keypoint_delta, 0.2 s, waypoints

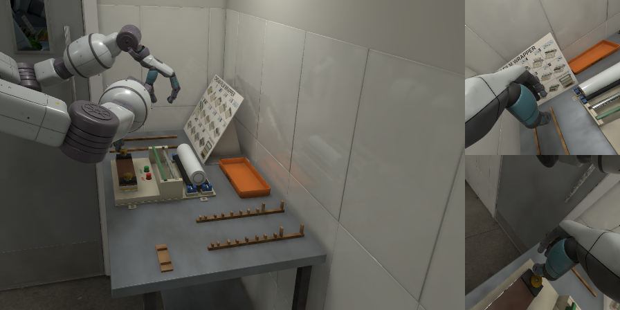R -397 581 1420, 0 100 0, -68 0 74, 31, tips 28 33 153, 34 84 155, 9 84 155. L -251 443 1580, -1 100 -1, -95 -1 -30, 41, tips 21 -27 153, 33 -88 154, 9 -89 154. Base. Camera 1476, 2 39 92, 100 -5 0

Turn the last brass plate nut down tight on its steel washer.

R526501498503500497495500501t493499500m500500500 L501500500504501501495501498t500500500i500500500m500500500 B500500500
